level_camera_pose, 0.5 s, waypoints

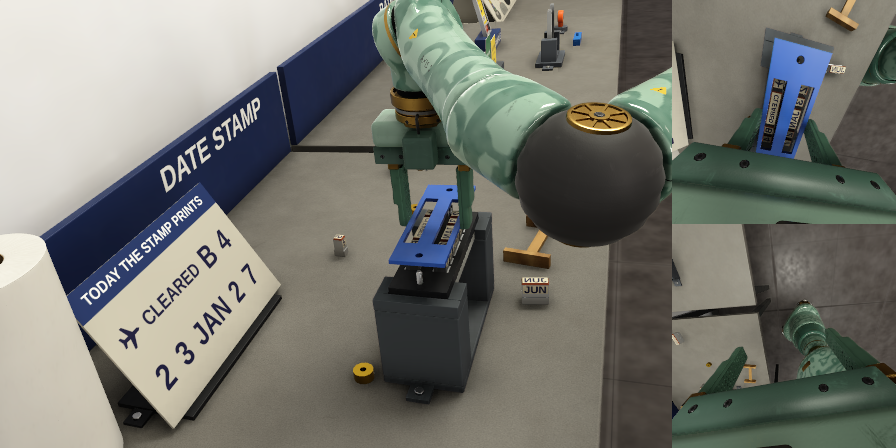R 551 171 1123, 1 100 0, 98 -1 -21, 110. L 62 368 685, 1 100 1, 94 -1 -35, 59. Base. Camera 535, -7 47 88, 99 14 0
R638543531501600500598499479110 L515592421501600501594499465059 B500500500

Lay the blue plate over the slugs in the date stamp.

L515593421501600500593500464049
